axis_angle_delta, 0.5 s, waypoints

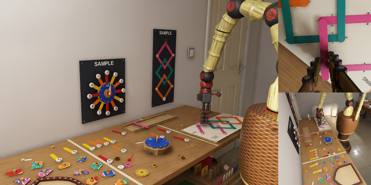R 524 -97 49, 1 0 -100, -77 64 0, 18. Base. Camera -344 1097 527, 77 -60 -21, -62 -79 1

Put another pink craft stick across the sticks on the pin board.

position: -0.6 -0.6 -0.4; rotation: -0.93 0.35 0.10 0.5; gripper: 1.6
base: 0.0 0.0 0.0
